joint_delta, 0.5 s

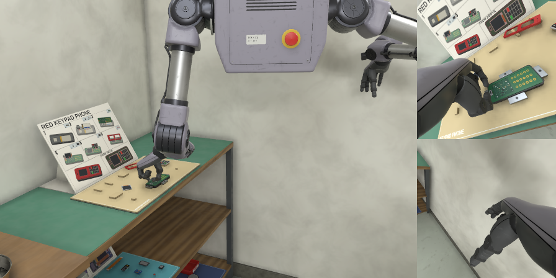R joints -13 72 124 45 -58 38, 456 -444 344, 0 0 -100, 100 0 0, 96, tips 15 -12 123, 26 105 124, 5 106 125, -16 106 122, -40 102 103. L joints -21 8 92 -31 -66 92, 281 419 31, 1 -1 -100, -24 -97 0, 3, tips 16 -33 108, 22 -60 110, 5 -43 73, -11 -40 65, -27 -37 59. Torso joints 675. Base. Camera -1131 97 648, 95 6 -30, 6 -100 -2

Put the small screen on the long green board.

R503497500500497497500 L538532470545403606518t500513501i501488500m500500500r500500501l500500500 B500500500
